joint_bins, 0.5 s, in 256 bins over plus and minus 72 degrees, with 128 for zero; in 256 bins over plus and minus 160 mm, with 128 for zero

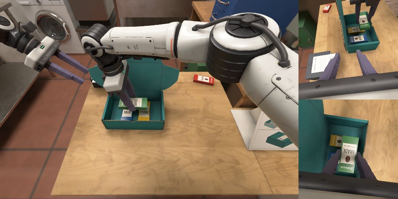R joints 94 -15 -105 55 -82 92 -19, 468 66 122, -1 -24 -97, -100 3 0, 48. L joints 90 48 -102 54 143 -81 -94, 565 271 174, -1 -71 -71, -100 2 0, 52. Torso joints 384. Base. Head 0 52. Camera 146 0 546, 62 0 -78, 0 -100 0

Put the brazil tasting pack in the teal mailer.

110 128 138 124 106 130 127 78 126 128 131 128 126 128 128 104 130 128 128 128 128 128
